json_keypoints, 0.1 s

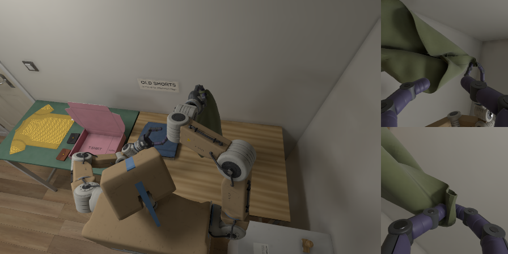R 479 -112 1499, 90 -13 -42, 44 37 82, 1, tips 0 -4 145, 0 14 147. L 436 99 1221, 31 -83 47, 22 54 81, 40, tips 0 29 146, 0 -27 146. Base. Camera -172 -202 2144, 58 14 -80, 18 -98 -5
{"right": {"points": [370.9, -96.3, 1550.0, 473.9, -115.8, 1490.6, 483.1, -108.2, 1507.7], "thumb": [0.0, -3.7, 145.2], "index": [0.0, 13.9, 147.5]}, "left": {"points": [399.1, 198.7, 1165.0, 442.7, 115.3, 1245.3, 429.8, 83.2, 1196.8], "thumb": [0.0, 29.3, 145.9], "index": [0.0, -26.9, 146.2]}, "base": [0.0, 0.0, 0.000]}

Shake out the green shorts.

{"right": {"points": [370.4, -96.1, 1550.3, 473.7, -115.4, 1491.6, 482.5, -108.1, 1508.0], "thumb": [0.0, 25.3, 125.0], "index": [0.0, -32.1, 114.3]}, "left": {"points": [400.1, 186.1, 1159.5, 444.7, 108.1, 1245.3, 424.5, 70.1, 1196.8], "thumb": [0.0, 31.5, 146.4], "index": [0.0, -30.6, 146.8]}, "base": [0.2, 0.0, 0.000]}
